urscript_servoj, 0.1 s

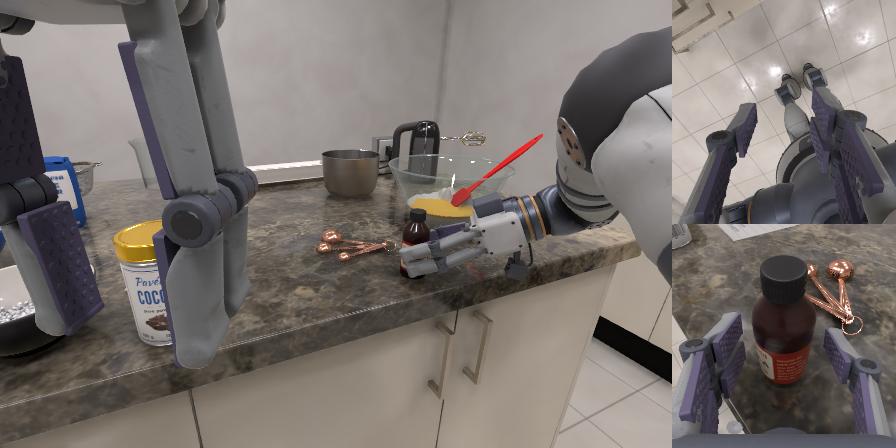R joints 151 11 -48 82 94 -93 -127, 541 -338 43, 58 69 -43, 77 -64 0, 68. L joints 154 6 108 79 -49 -115 -117, 281 -9 207, 0 0 -100, -44 -90 0, 46. Torso joints 378. Camera 151 -36 274, 86 -36 -37, -39 -92 0
servoj([2.6283, 0.1879, -0.8331, 1.4347, 1.6418, -1.6266, -2.2226]) # right
rq_move(110) # right
servoj([2.6895, 0.1089, 1.8935, 1.3730, -0.8616, -2.0155, -2.0398]) # left
rq_move(158) # left
set_torso([0.378])

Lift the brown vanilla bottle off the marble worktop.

servoj([2.6114, 0.1661, -0.8348, 1.4321, 1.6707, -1.6252, -2.2149]) # right
servoj([2.6879, 0.1095, 1.8932, 1.3745, -0.8614, -2.0140, -2.0393]) # left
